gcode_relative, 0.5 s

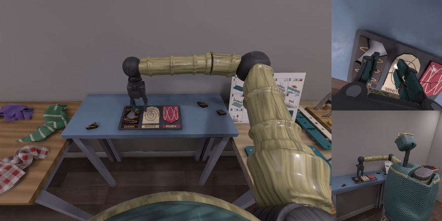R 706 -40 64, 1 0 -100, -22 -98 0, 48. Head -16 44. Camera 130 -22 570, 69 -20 -69, -28 -96 0

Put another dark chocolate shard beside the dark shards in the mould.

G91 G1 X-8.5 Y-139.0 Z1.1 A0.1 B0.0 C16.9 S48.3
